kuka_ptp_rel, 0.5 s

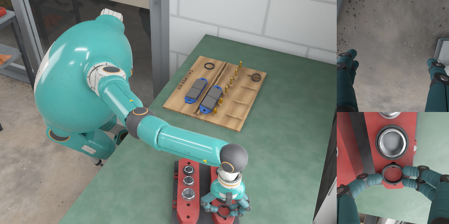R joints 112 101 -78 38 98 -99 -28, 437 -725 903, 0 -1 -100, 99 -13 0, 33, tips 0 -26 130, 12 24 131, -12 23 131. L joints 11 37 -45 66 -164 26 -46, 85 354 217, 0 0 -100, 0 -100 0, 126, tips 0 75 145, 12 -74 147, -12 -74 147. Torso joints 310. Base. Camera 242 -1273 1812, 5 73 -68, 100 -7 0

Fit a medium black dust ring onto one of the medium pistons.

R: PTP_REL {A1 2.76, A2 -0.96, A3 1.05, A4 -2.30, A5 -3.14, A6 -2.50, A7 -1.02}
R: GRIP(17.6)
R: SET_thumb({thumb_x 0.0, thumb_y 1.7, thumb_z -0.8})
R: SET_index({index_x 0.0, index_y -0.4, index_z -0.6})
R: SET_middle({middle_x 0.0, middle_y -0.9, middle_z -0.7})
